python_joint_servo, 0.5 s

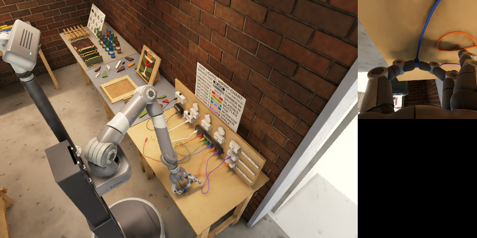R joints -31 77 -36 126 -19 -21 47, 423 -185 870, 11 -45 -89, 99 5 10, 5, tips 0 -17 158, 30 105 171, 0 12 160, -30 105 172. Torso joints 987. Base. Camera 19 -713 2280, 38 56 -74, 83 -56 0
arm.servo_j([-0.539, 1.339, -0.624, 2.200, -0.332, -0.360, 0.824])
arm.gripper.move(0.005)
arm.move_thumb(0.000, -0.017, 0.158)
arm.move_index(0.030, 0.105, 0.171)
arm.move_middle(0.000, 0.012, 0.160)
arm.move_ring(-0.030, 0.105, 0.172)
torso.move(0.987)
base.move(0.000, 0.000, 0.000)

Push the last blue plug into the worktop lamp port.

arm.servo_j([-0.551, 1.033, -0.678, 2.327, -0.566, -0.238, 0.775])
arm.gripper.move(0.000)
arm.move_thumb(0.000, -0.005, 0.151)
arm.move_index(0.030, 0.097, 0.176)
arm.move_middle(0.000, -0.006, 0.149)
arm.move_ring(-0.030, 0.098, 0.175)
